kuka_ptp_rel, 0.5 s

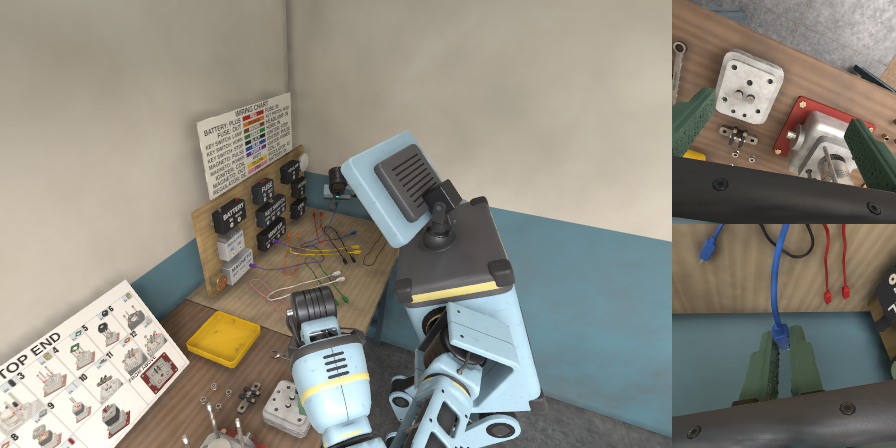R joints 101 73 -61 105 53 -113 97, 478 -556 173, 11 -57 -82, 98 19 0, 11. L joints 131 75 -74 130 113 -110 60, 340 336 228, 0 0 -100, -1 100 0, 110. Torso joints 410. Base. Camera 225 748 870, 16 -84 -52, -98 -21 4

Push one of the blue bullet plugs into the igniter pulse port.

R: PTP_REL {A1 -1.00, A2 -6.96, A3 -0.56, A4 2.57, A5 -1.91, A6 13.81, A7 -18.41}
R: GRIP(0.0)
